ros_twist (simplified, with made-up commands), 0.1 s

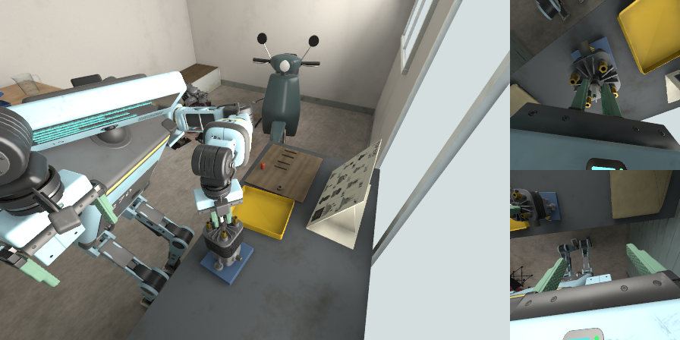R 336 -272 1125, 0 0 -100, 0 -100 0, 110. L 473 -46 959, 0 0 -100, 77 64 0, 24. Base. Camera 677 -371 1484, -24 70 -67, 95 33 0

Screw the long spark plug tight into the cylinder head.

right_twist: {linear: {x: 0.000, y: 0.000, z: 0.000}, angular: {x: 0.00, y: 0.00, z: 0.00}}
right_gripper: {position: 0.110}
left_twist: {linear: {x: 0.000, y: 0.000, z: 0.000}, angular: {x: 0.01, y: 0.00, z: 2.00}}
left_gripper: {position: 0.024}
cmd_vel: {linear: {x: 0.000, y: 0.000}, angular: {z: 0.00}}
